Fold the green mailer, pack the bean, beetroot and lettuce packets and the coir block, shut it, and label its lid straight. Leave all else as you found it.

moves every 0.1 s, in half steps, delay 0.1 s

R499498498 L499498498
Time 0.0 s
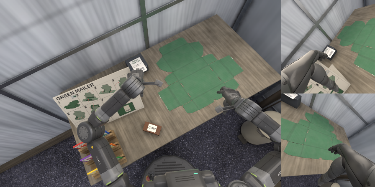C566 R585719327500600500496500600096t515488623i521606624m504606625r487607622l472604602e643710265 L480692346500600500504500400096t515512623i521394624m504394625r487393622l472396602e423685287

R499492498 L499492496
R499480496e499484496 L498480494e509498501
R498466494502500499500e499466492 L498466494502500499500e513490500
R498454494e499454490 L498454494e516478497
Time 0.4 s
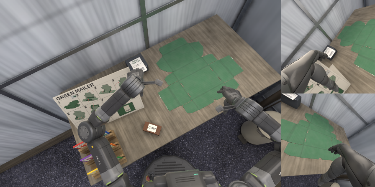C566 R585717327500600500496500600096t515488623i521606624m504606625r487607622l472604602e643709265 L480689346500600500504500400096t515512623i521394624m504394625r487393622l472396602e424684287

R499448496e496452493 L498448494e518470496
R497442499e494446496 L499442496e520462496
R497452499e496452493 L497454499e515466495
R497458499e497456490 L498460501e513468494
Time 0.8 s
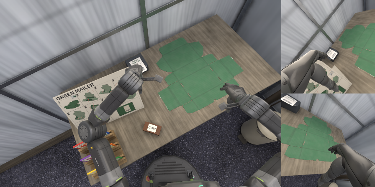C566 R585706326500600500496500600096t515488623i521606624m504606625r487607622l472604602e642698263 L480678345500600501504501400096t515512623i521394624m504394625r487393622l472396602e427678286

R497456499e497454490 L498456501e510464493
R499454498e497452490 L499454498e510462493
R499454498e497452490 L499456498e510462493
R497454499e498450492 L497456499e510462493
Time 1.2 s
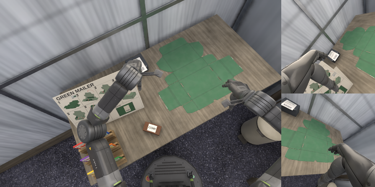C566 R585697326500600500496500600096t515488623i521606624m504606625r487607622l472604602e642688261 L480669345500600501504501400096t515512623i521394624m504394625r487393622l472396602e430670285

R497452499e498450492 L497454499e511462494
R497452499e498450494 L497452499e513462496
R497456499e498452494 L497456499e511464496
R498456501e498454494 L497458499e511466496
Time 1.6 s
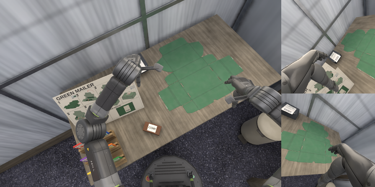C566 R585687326500600500496500600096t515488623i521606624m504606625r487607622l472604602e641677260 L480660346500600500504500400096t515512623i521394624m504394625r487393622l472396602e432662283

R500460500e498454494 L498460501e512468498
R499466498e502456493 L498468501e512474498
R497476499e502466493 L497478499e511486501
R497488499500500500500 Le511502503
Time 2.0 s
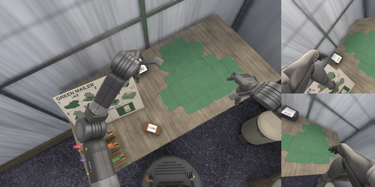C566 R585680327500600500496500600096t515488623i521606624m504606625r487607622l472604602e641668258 L480653346500600500504500400096t515512623i521394624m504394625r487393622l472396602e434655283

L499496498500500500500
hold
hold
hold
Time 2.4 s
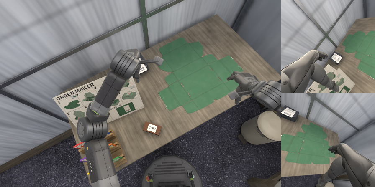C566 R585680327500600500496500600096t515488623i521606624m504606625r487607622l472604602e641666258 L480653347500600500504500400096t515512623i521394624m504394625r487393622l472396602e436656283

hold
L497496497 B500498501
B502493504
B504486508
B506478512
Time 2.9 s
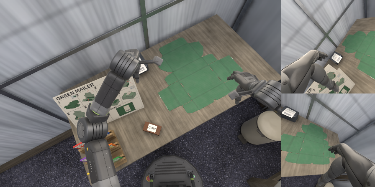C566 R585679328500600500495500600096t515488623i521606624m504606625r487607622l472604602e642666259 L480652346500600500505500400096t515512623i521394624m504394625r487393622l472396602e437656283

B508471515
B510465519
B512459523
B513454526
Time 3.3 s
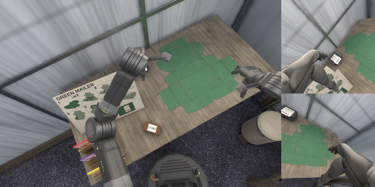C566 R592680336500600500490500600096t515488623i521606624m504606625r487607622l472604602e651666268 L487652349500600500510500400096t515512623i521394624m504394625r487393622l472396602e445656283

B515448529
B516445531
B517442532
B518440533
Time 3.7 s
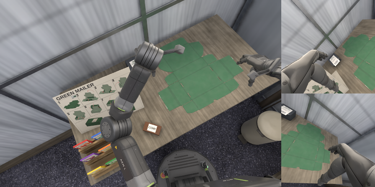C566 R603680349500600500481500598096t515488623i521606624m504606625r487607622l472604602e667666287 L497652353500600500519500402096t515512623i521394624m504394625r487393622l472396602e460656284

B518439534
B518439534
B518440533
B517442532
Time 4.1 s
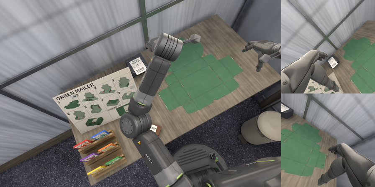C566 R614680367500600500471500596096t515488623i521606624m504606625r487607622l472604602e684666311 L508652360500600500529500404096t515512623i521394624m504394625r487393622l472396602e478656287

B516444531
B515447530
B514452527
B513457524
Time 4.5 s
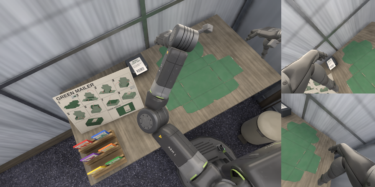C566 R622680383500600500463500593096t515488623i521606624m504606625r487607622l472604602e697666335 L518652366500600500537500407096t515512623i521394624m504394625r487393622l472396602e495656291

B511461521
B509468518
B507475514
B505482510
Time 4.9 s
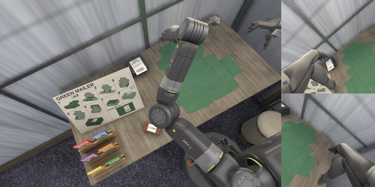C566 R626680395500600500457500590096t515488623i521606624m504606625r487607622l472604602e705666352 L523652371500600500543500410096t515512623i521394624m504394625r487393622l472396602e506656295

B503489505
hold
hold
hold
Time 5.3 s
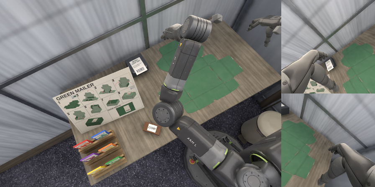C566 R628680397500600500456500590096t515488623i521606624m504606625r487607622l472604602e707665358 L524652373500600500544500410096t515512623i521394624m504394625r487393622l472396602e509656297

hold
hold
hold
R501498497
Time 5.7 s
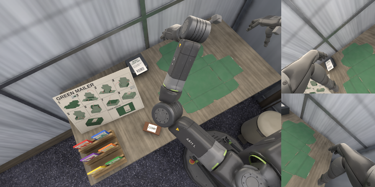C566 R627680397500600500456500590096t515488623i521606624m504606625r487607622l472604602e707666357 L524652372500600500544500410096t515512623i521394624m504394625r487393622l472396602e509656297

hold
hold
hold
Lm500503500
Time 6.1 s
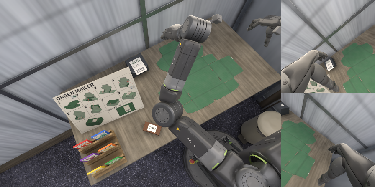C566 R628680397500600500456500590096t515488623i521606624m504606625r487607622l472604602e707666357 L524652372500600500544500410096t515512623i521394624m504394625r487393622l472396602e509656297

Li498500500m500520498r500513502l500503502
Li496500500m500547483r501546492l502524507
Li495500500m502556459r502561468l506556494
Lm502540454r502550450l507561465
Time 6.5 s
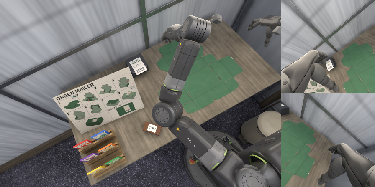C566 R628680397500600500456500590096t515488623i521606624m504606625r487607622l472604602e707666357 L524652373500600500544500410080t515512623i517394624m504441608r488438613l474423609e509656297

Li498500500m502516467r501521456l504539454
Lr501505475l502510464
Lm500500496l500499488
Lr501500496l501500497
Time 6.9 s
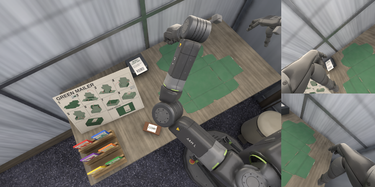C566 R628680397500600500456500590096t515488623i521606624m504606625r487607622l472604602e707666357 L524652373500600500544500410072t515512623i516395624m506456575r490460569l478462563e509656297

Rm500497500 Lm500500499l501500498
Ri498500500m500480498r500487501l500497502
Ri496500500m501453483r500460494l502476507
Ri495500500m502444459r502439468l506444494
Rm502460454r503449451l507439465 Ll500499499
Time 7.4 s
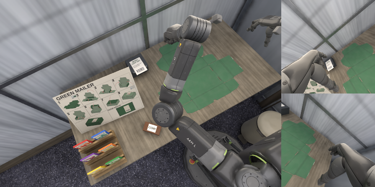C566 R628680397500600500456500590091t515488623i519606624m504583622r487590622l472598606e707666357 L524652373500600500544500410072t515512623i516395624m506456574r490460566l479462561e509656297

Ri498500500m501484467r502475452l504461454
Rm501497486r501495473l502490464
Rl500501488
Rl501500497
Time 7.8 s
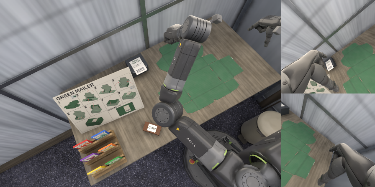C566 R628680397500600500456500590071t515488623i516605624m506544576r490540568l478538565e707666357 L524652373500600500544500410072t515512623i516395624m506456574r490460566l479461560e509656297

R499498496l501500498
R494500494497500505500
R488504487493502511500
R479508479488504516500
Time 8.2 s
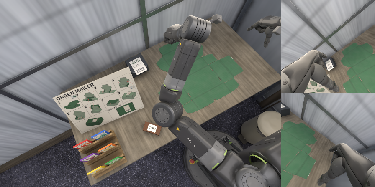C566 R627680397497600499456500590072t515488623i516605624m506544575r490540566l479538561e708666357 L524652373500600500544500410072t515512623i516395624m506456574r490460566l479461560e509656297

R470510472482504523500l500501499e507504496
R461510464476506529500e511502494
R457510457469508535500e512504492
R454508449462510539500e513510489
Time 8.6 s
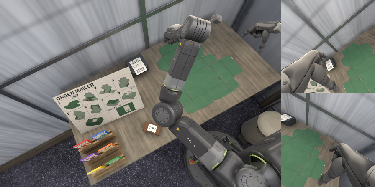C566 R619683390480597485459506591072t515488623i516605624m506544575r490540566l479539560e709667356 L524652373500600500544500410072t515512623i516395624m506456574r490460566l479461560e509656297

R451502444453514544500e515510489
R449496439444520549500e515510487
R448486435434524550500e517510486
R451474438426526551500e520510483
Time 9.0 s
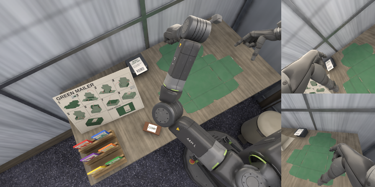C566 R608682377448574458465526590072t515488623i516605624m506544575r490540566l479539560e712669354 L524652373500600500544500410072t515512623i516395624m506456574r490460566l479461560e510656297

R456464443418530551500e519514481
R464454453405534551500e521510481
R471448467396536548500e525510479
R476442485385538547500e520506483
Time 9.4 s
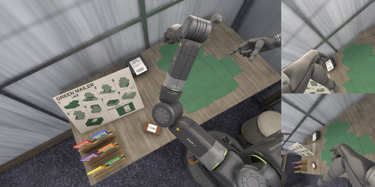C566 R598672366418516444466565568072t515488623i516605624m506544575r490540566l479539560e716671350 L524652373500600500544500410072t515512623i516395624m506456574r490460566l479461560e509656297

R481434500380536547500e518508484
R487436517382532544500e508508491
R489440533384530543500e503508495
R494456548382528540500e500506500
